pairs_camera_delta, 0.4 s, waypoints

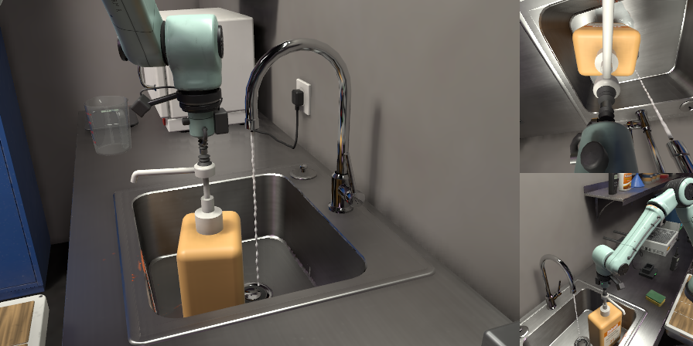R -92 -14 802, 3 92 40, -31 -37 87, 40. Camera 485, -3 -92 -40

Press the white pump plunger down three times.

position x=+1 y=+10 z=+4 rotation rx=-0.1 ry=+0.1 rz=-0.1
